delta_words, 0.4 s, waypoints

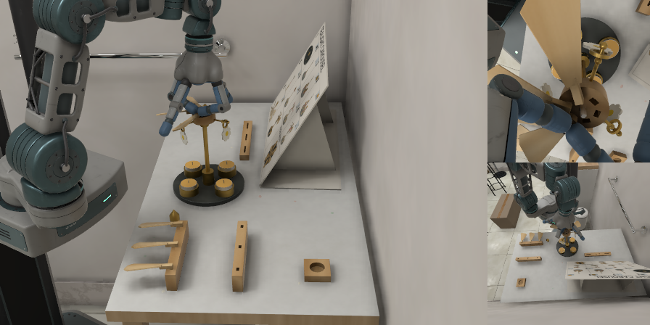R -120 616 1208, -7 99 -12, 86 0 -50, 0, tips 0 -10 126, 126 0 136, 0 9 126, -123 0 139. Base. Camera 803, -2 52 86, 100 3 0

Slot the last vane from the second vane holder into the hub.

R left 2 up 1 away 2 cw 6 close 1t500509492i500500500m500486485r500500500 B500500500
